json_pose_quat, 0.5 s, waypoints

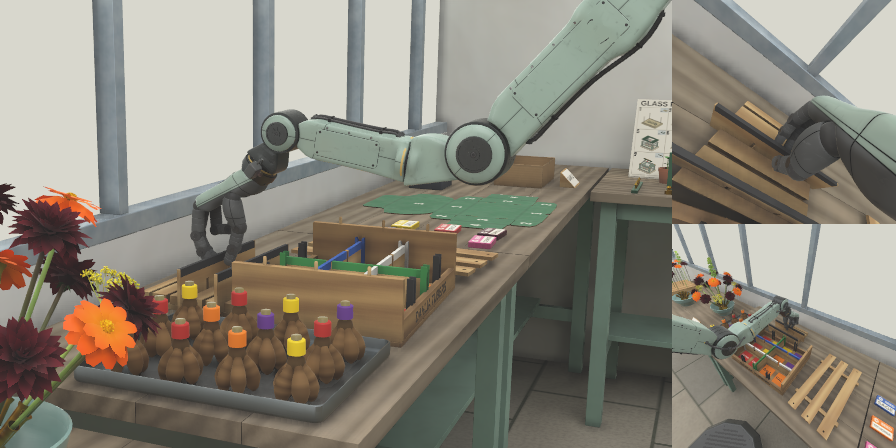R 713 -359 77, 0 0 -100, 83 -55 0, 18, tips 19 37 149, 31 74 150, 9 74 150, -13 48 79. Base. Camera 776 1284 467, -16 -97 -20, -99 16 1
{"arm": {"position": [0.713, -0.359, 0.077], "rotation": [0.001, -0.881, -0.474, -0.001], "gripper": 0.018, "thumb": [0.019, 0.037, 0.149], "index": [0.031, 0.074, 0.150], "middle": [0.009, 0.074, 0.150], "ring": [-0.013, 0.048, 0.079]}, "base": [0.000, 0.000, 0.000]}

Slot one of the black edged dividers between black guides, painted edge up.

{"arm": {"position": [0.714, -0.359, 0.076], "rotation": [0.000, -0.881, -0.473, -0.001], "gripper": 0.007, "thumb": [0.019, 0.042, 0.149], "index": [0.031, 0.069, 0.150], "middle": [0.009, 0.068, 0.150], "ring": [-0.013, 0.048, 0.080]}}
